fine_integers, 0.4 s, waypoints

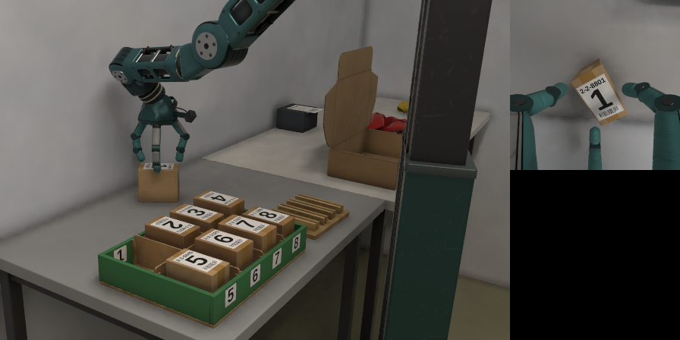R 492 -224 898, -1 0 -100, 69 72 -1, 88, tips 0 -52 152, 45 26 152, -45 26 152. Base. Camera -10 1030 1333, 19 -93 -32, -98 -22 4
49162,-22427,89805,-11741,-29108,100,8799,0,-5229,15219,4509,2604,15207,-4549,2627,15201,0,0,0

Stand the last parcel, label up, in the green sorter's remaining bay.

49175,-22441,88119,-11750,-29121,102,7477,0,-4407,15225,3687,2075,15210,-3704,2185,15204,2,0,1
